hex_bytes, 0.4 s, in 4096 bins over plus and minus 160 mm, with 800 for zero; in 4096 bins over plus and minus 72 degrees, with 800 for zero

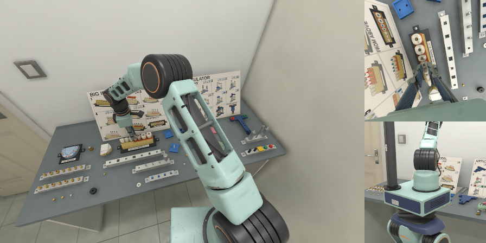R -274 639 480, 0 100 2, 26 2 -97, 17. Base. Camera 741, 0 74 67, 100 0 0

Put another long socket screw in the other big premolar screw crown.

8D1B868077F17FD800DF9800800800
